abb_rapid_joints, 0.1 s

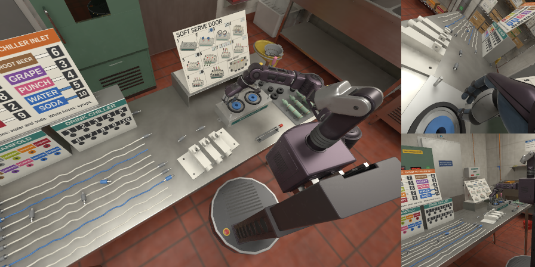R joints 78 24 -79 93 93 -62 -25, 477 67 924, 3 1 -100, 1 100 1, 16, tips 13 25 105, 20 54 106, 5 54 105, -8 34 54, -18 33 49. Torso joints 619. Base. Camera -108 435 1703, 48 -18 -86, -29 -96 4
MoveAbsJ [78.3,23.7,-78.8,93.4,92.8,-61.8,-24.6], vmax, fine, tool0;
g_MoveTo 16.3;
Set_thumb [12.9,25.1,104.7];
Set_index [20.1,54.1,105.5];
Set_middle [5.4,54.0,105.0];
Set_ring [-8.1,34.3,53.6];
Set_little [-17.6,32.6,49.0];
Set_torso [618.6];
Set_base [0.0,0.0,0.0];

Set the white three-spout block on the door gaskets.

MoveAbsJ [79.0,23.7,-79.3,93.5,93.3,-61.6,-24.4], vmax, fine, tool0;
g_MoveTo 16.4;
Set_thumb [12.9,25.2,104.6];
Set_index [20.1,54.0,105.5];
Set_middle [5.8,54.4,104.9];
Set_ring [-8.1,34.4,54.4];
Set_little [-17.6,32.6,49.7];
Set_base [0.0,-0.2,0.0];
